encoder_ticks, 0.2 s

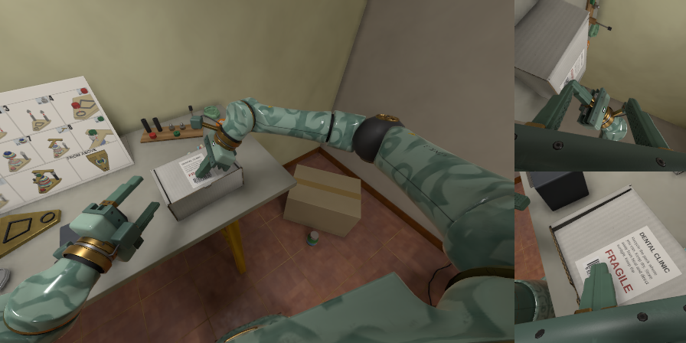R joints 77 25 -80 82 -97 65 -62, 526 14 103, -1 67 -74, 100 2 0, 0. L joints 70 63 -104 140 -21 -61 35, 440 132 170, 85 -50 -15, 20 5 98, 70. Torso joints 337. Base. Camera 140 -25 520, 62 -21 -76, -32 -95 0
2929,2332,1133,2980,940,2789,1339,0,2842,2766,865,3645,1807,1352,2447,70,337,0,0,2048

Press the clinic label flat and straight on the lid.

2962,2363,1142,3003,958,2830,1334,40,2842,2766,865,3646,1808,1351,2446,70,337,0,0,2048
